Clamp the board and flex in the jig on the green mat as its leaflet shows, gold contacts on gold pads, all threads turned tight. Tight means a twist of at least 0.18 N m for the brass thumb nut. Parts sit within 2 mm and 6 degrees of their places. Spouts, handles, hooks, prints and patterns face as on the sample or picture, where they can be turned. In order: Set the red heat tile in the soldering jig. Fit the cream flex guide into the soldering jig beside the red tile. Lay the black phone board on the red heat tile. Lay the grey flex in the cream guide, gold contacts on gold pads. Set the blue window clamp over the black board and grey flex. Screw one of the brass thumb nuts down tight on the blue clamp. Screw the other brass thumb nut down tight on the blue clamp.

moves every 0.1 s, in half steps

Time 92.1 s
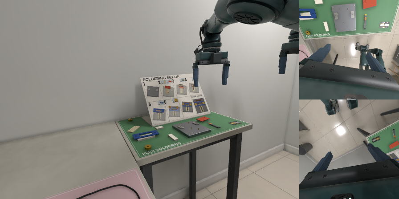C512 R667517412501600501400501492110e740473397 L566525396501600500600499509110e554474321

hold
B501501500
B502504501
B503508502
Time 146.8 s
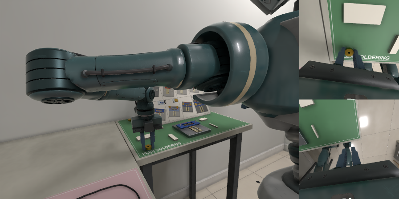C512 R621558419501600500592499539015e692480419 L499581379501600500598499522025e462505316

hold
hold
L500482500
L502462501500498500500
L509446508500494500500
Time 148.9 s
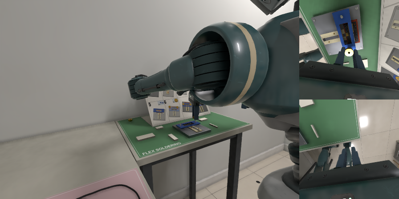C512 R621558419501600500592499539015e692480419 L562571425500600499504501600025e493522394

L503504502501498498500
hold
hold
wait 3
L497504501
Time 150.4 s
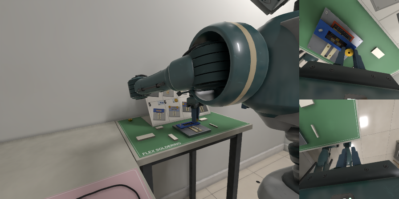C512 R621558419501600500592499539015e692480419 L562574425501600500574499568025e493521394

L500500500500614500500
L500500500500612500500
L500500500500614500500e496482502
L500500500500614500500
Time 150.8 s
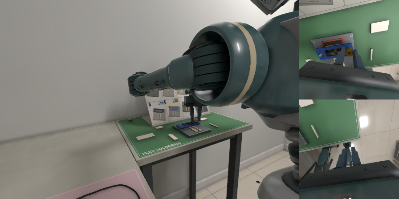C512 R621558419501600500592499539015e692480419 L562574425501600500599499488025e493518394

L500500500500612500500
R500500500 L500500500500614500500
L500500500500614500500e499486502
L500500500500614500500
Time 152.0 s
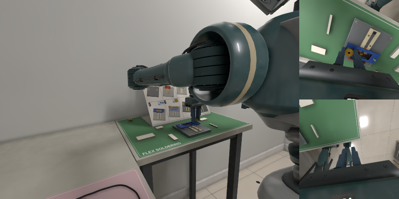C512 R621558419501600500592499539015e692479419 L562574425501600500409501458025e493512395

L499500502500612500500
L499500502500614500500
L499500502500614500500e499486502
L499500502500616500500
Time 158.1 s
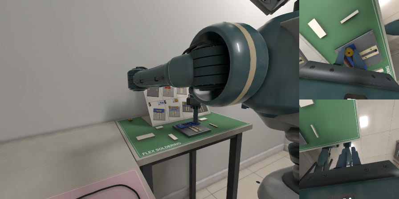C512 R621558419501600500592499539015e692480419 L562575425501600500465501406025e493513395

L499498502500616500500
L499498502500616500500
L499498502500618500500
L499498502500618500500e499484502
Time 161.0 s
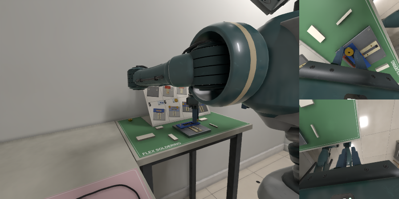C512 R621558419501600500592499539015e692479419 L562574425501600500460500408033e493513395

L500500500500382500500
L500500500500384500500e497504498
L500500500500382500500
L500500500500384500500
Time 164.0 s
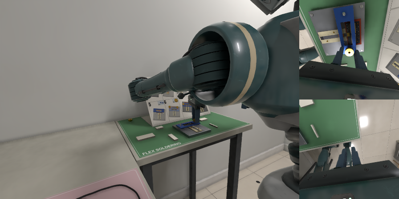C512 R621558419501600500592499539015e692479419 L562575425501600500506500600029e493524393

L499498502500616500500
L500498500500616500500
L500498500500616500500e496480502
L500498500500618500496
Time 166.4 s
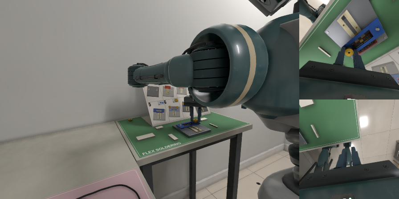C512 R621558419501600500592499539015e692480419 L562575425501600500421501562025e493510396

L500498500500568500500
hold
hold
hold
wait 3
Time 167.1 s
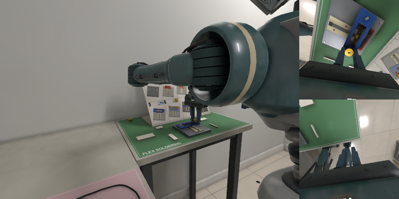C512 R621558419501600500592499539015e692479419 L562575425501600500443500582025e493510396

hold
L500496500500452500510
L500496500500402500508e498500499
L500498500500386500500
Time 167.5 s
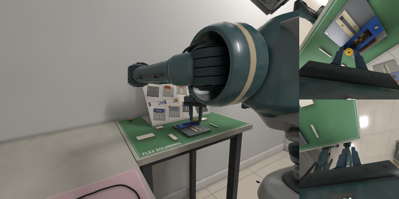C512 R621558419501600500592499539015e692479419 L562574425501600500412501548033e493510395

L500502500500382500500
L500502500500382500500
L500500500500384500500e500500500
L500500500500382500500
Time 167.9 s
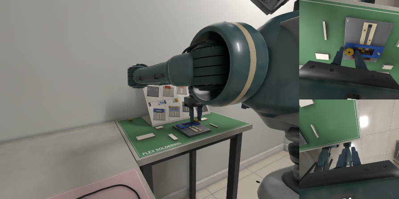C512 R621558419501600500592499539015e692479419 L562574425501600500408501462033e493511395

L500500500500382500500
L498500499500384500500
L500500500500384500500
L500500500499382502500
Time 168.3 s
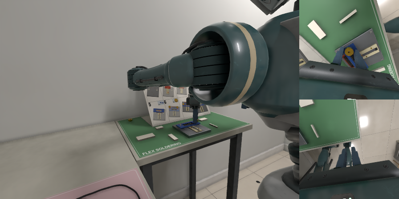C512 R621558419501600500592499539015e692479419 L562574425501600500471500404033e492513395

L500500500499384502500e502504501
L500500500500382500500
L500500500500384500500
L500500500500384500500
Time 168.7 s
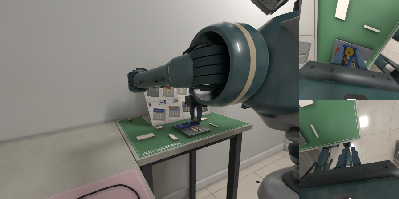C512 R621558419501600500592499539015e692479419 L562574425501600500556499417033e493515395

L500500500500382500500e501508498
L500500500500384500500
L500500500500382500500
L500502500500382500500e498508499
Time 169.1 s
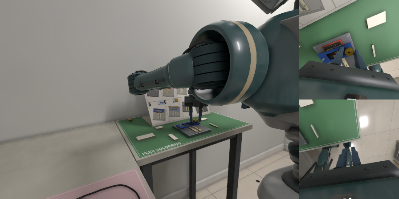C512 R621558419501600500592499539015e692479419 L562574425501600500598499479033e493518394

L500500500500382500500
L500498500500384500500
L500500500500384500500
L500502500500384500500
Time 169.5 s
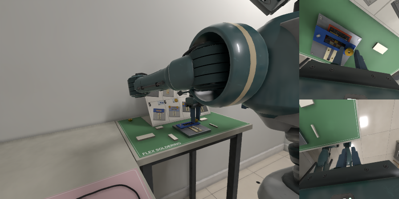C512 R621558419501600500592499539015e692479419 L562574425501600500578499562033e493520394

L500500500500382500500
L500500500500382500500e499508497
L500500500500390500500
L500500500500430500500
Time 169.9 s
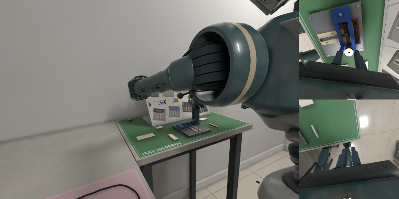C512 R621558419501600500592499539015e692479419 L562574425501600500497500600033e493523393

L500500500500476500500
L500500500
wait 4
L500502500
hold
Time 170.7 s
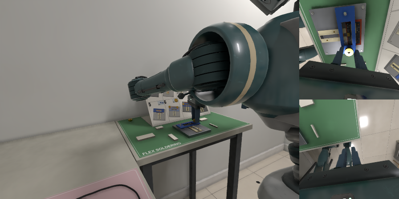C512 R621558419501600500592499539015e692479419 L562575425501600500493500600033e493524393

hold
hold
L500500500500548500489
L500500500500598500500
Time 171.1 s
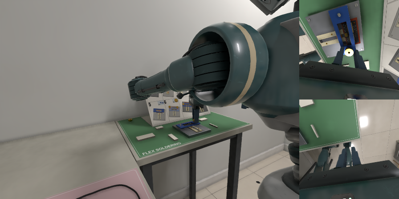C512 R621558419501600500592499539015e692479419 L562575425501600500517500598026e493523393

L500498500500616500500
L500498500500618500500e500480504
L500498500500618500500
L500498500500618500496
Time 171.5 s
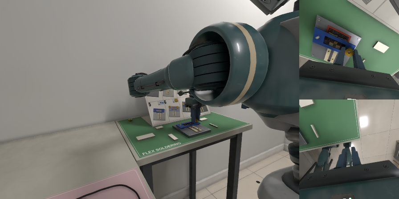C512 R621558419501600500592499539015e692479419 L562575425501600500587499549025e493520394

L500498500500616500500
L500498500500616500500e501486503
L500498500500616500500
L500498500500618500500
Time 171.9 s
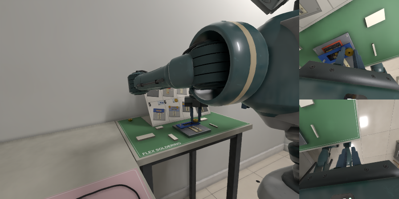C512 R621558419501600500592499539015e692479419 L562575425501600500593499463025e493518394

L500498500500618500500e501486503
L500498500500616500500
L500498500500616500500
L500498500500616500500e501488503
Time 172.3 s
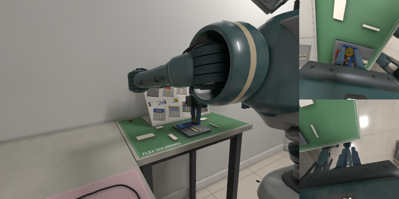C512 R621558419501600500592499539015e692479419 L562575425501600500531500405025e493515395

L500498500500616500500
L500498500500618500500
L500498500500620500500e497484501
L500498500500616500500
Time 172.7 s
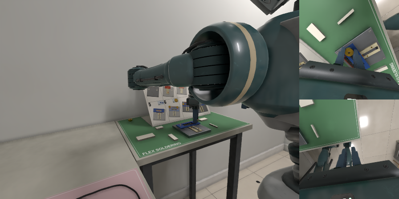C512 R621558419501600500592499539015e692479419 L562575425501600500445501416025e493513395

L500498500500616500500
L500498500500618500500
L500498500500618500500
L500498500500618500500e499484502
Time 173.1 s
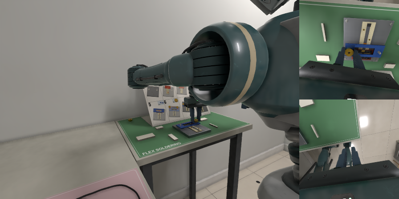C512 R621558419501600500592499539015e692479419 L562575425501600500401501489025e493512395

L500498500500618500500
L500498500500616500500
L502498501500618500500
L502498501500610500500e505490503
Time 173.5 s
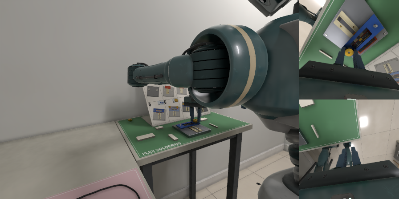C512 R621558419501600500592499539015e692480419 L562575425501600500428501570025e493510395

L502498501500568500500
L502498501500524500500
hold
hold
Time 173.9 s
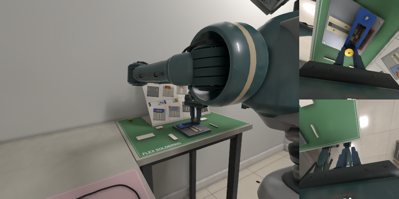C512 R621558419501600500592499539015e692479419 L562575425501600500444501583025e493509396

L502498501500452500510
L502498501500406500508
L498500499499390502500
L498502499500390500500
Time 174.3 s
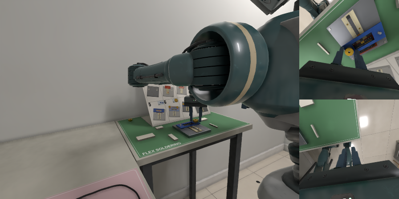C512 R621558419501600500592499539015e692479419 L562575425501600500405501531033e493510396

L500502500500388500500e500502500
L500500500500388500500
L500500500500388500500
L500500500500390500500
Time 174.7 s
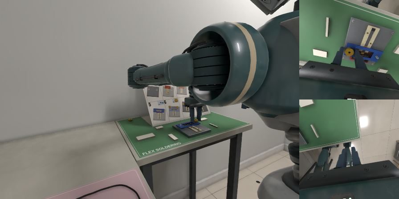C512 R621558419501600500592499539015e692479419 L562575425501600500414501449033e493511395

L498500499499388502500
L500500500500390500500e500502500
L500500500500388500500
L500500500500388500500
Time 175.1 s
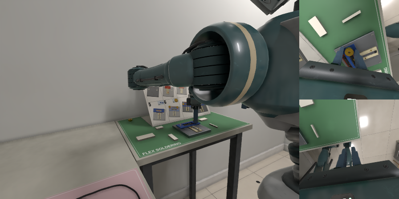C512 R621558419501600500592499539015e692479419 L562575425501600500481500402033e493513395

L500500500500388500500
L500500500500390500500
L500500500500390500500e498504499
L500500500500390500500
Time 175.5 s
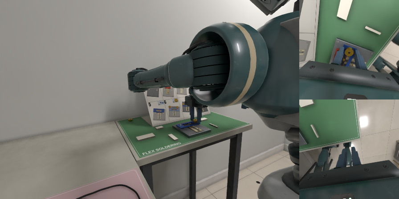C512 R621558419501600500592499539015e692479419 L562575425501600500560500420033e493515395

L500500500500388500500
L500500500500388500500
L500500500500388500500
L500500500500388500500
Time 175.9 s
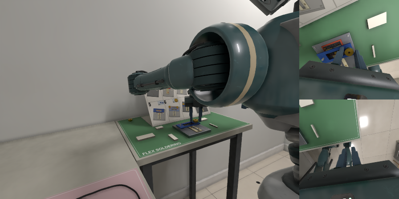C512 R621558419501600500592499539015e692480419 L562575425501600500600499492033e493518394

L500500500500390500500e501508498
L501502498500390500500
L500500500500388500500
L500500500500388500500
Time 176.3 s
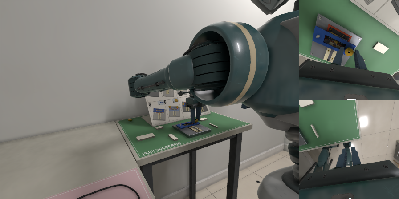C512 R621558419501600500592499539015e692479419 L562575425501600500572500569033e493521394

L500500500500390500500e501510498
L500500500500398500500
L500500500500436500500
L500502500500476500500
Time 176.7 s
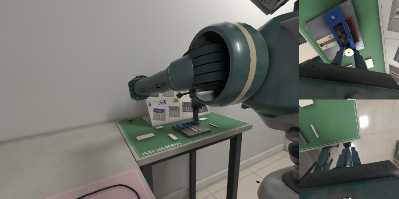C512 R621558419501600500592499539015e692479419 L562575425501600500523500597033e493523393

L500500500
hold
L500500500500508500467
L500500500500548500500
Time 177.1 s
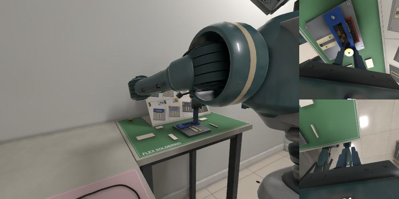C512 R621558419501600500592499539015e692479419 L562575425501600500527500596025e493523393

L500500500500592500500
L500498500500612500500e498480503
L500498500500614500500
L500498500500614500500
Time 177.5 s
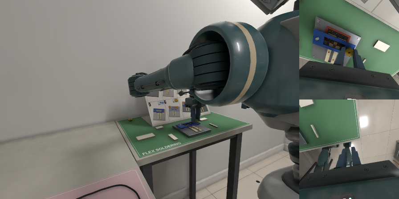C512 R621558419501600500592499539015e692479419 L562575425501600500589499545024e493520394

L500498500500614500500
L500498500500614500500e496482502
L500498500500616500500
L500498500498614499500
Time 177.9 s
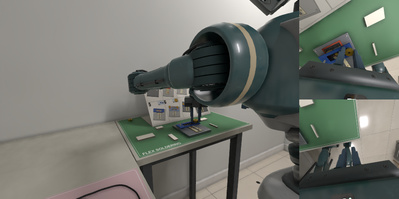C512 R621558419501600500592499539015e692480419 L562575425501600500592500461024e493517395

L500498500498614499500
L500498500498614499500e499484502
L500498500498614499500
L500498500498614499500
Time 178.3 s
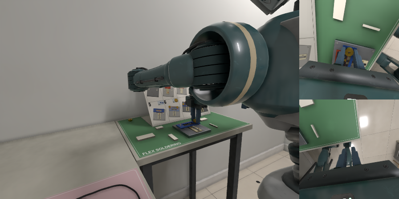C512 R621558419501600500592499539015e692479419 L562575425501600500530500405024e493515395

L500498500500614500500
L500498500500614500500
L500498500500614500500e499484502
L500498500500614500500
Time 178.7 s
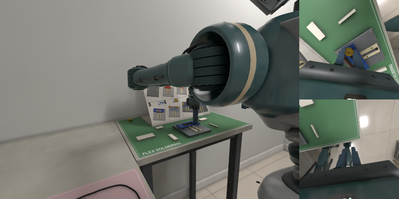C512 R621558419501600500592499539015e692479419 L562575425501600500449501414024e493513395

L500498500499616502500
L500498500499618502500
L500498500500622500500
L501498498500622500500e502490501
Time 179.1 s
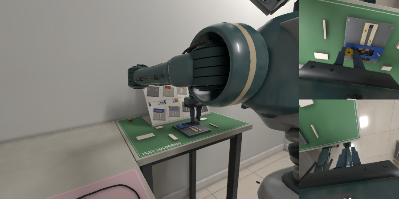C512 R621558419501600500592499539015e692479419 L562575425501600500405501469024e493512395

L501498498500624500500
L501498498500608500500
L501498498498588499500
L499498497498570499500
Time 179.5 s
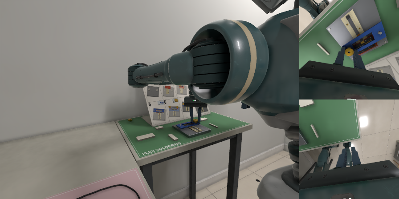C512 R621558419501600500592499539015e692479419 L562575425501600500412501547026e493510395

L500498500500556500500
L500498500502542501500e499488502
L500498500500530500500
hold
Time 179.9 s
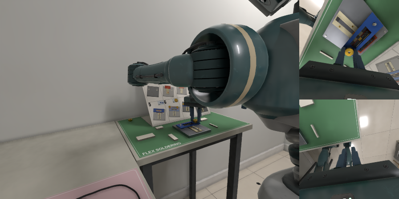C512 R621558419501600500592499539015e692480419 L562575425501600500425501566024e493509396

hold
hold
L500498500500516500500
L500498500500524500500
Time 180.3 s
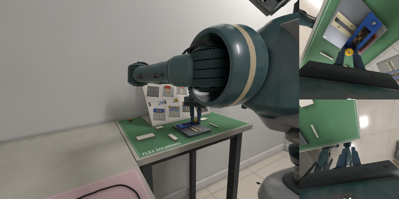C512 R621558419501600500592499539015e692480419 L562575425501600500428501570024e493509396

L500498500500526500500
L500498500500524500500
hold
L498498499500512500500
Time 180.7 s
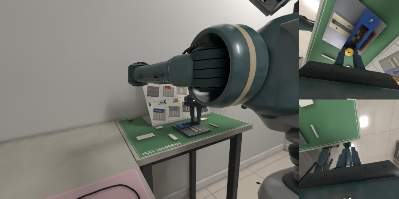C512 R621558419501600500592499539015e692480419 L562575425501600500434501575024e493509396

hold
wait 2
L498498499500508500510
hold
hold
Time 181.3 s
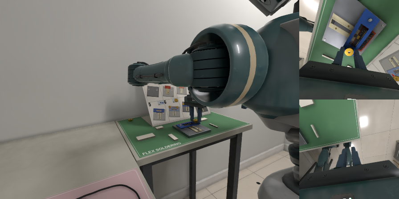C512 R621558419501600500592499539015e692480419 L562575425501600500436501577034e493509396

L500500500
hold
hold
L500482500
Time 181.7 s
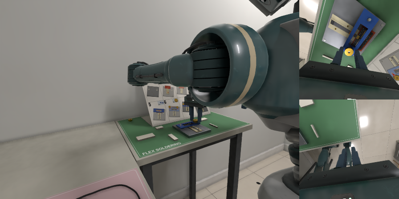C512 R621558419501600500592499539015e692480419 L562575425501600500437501578034e493509396

L494464499500496500500
L471464498500474500500
L442476499500450500500
L421488499500432500500
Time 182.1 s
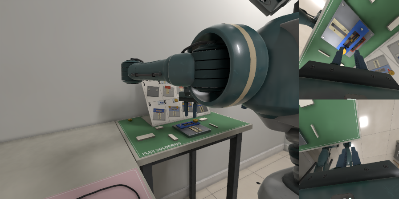C512 R621558419501600500592499539015e692480419 L553568425501600500419501559034e487506391

L408498497500422500500e441492443
L402502496500416500500
L403500497499416502500
L402500499499416502500
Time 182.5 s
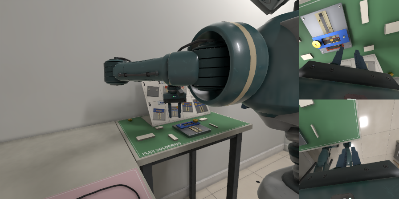C512 R621558419501600500592499539015e692479419 L532568425501600500400501500034e475505378

L402500499502416501500
L401500498502414501500
L402500499499416502500e469496443
L404500500499416502500e478494451
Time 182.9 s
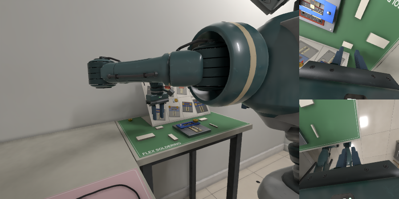C512 R621558419501600500592499539015e692479419 L511568425500600500420500440034e467505364

L408500505500414500500e482498456
L418500515500412500500e491500476
L429500527499410502500e499500497
L442500542499408502500e507500516
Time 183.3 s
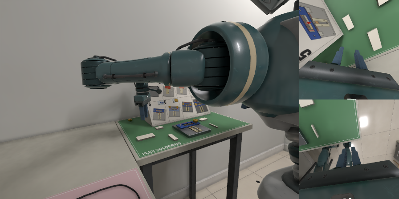C512 R621558419501600500592499539015e692479419 L493568429500600500475500403034e465505359

L453500551500406500500e510500530
L458500557500406500500
L460498558500408500500
L458498557500408500500
